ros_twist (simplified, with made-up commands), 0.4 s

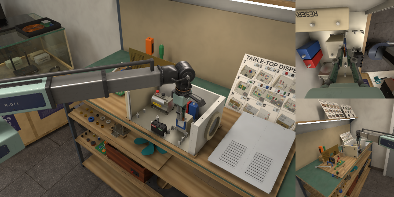R 684 -510 115, 0 0 -100, -100 0 0, 12. Base. Camera -33 -926 829, 61 52 -60, 63 -77 -2

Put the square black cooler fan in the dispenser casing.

twist: {linear: {x: 0.007, y: 0.018, z: 0.109}, angular: {x: 0.00, y: 0.00, z: 0.01}}
gripper: {position: 0.012}
cmd_vel: {linear: {x: 0.000, y: 0.000}, angular: {z: 0.000}}
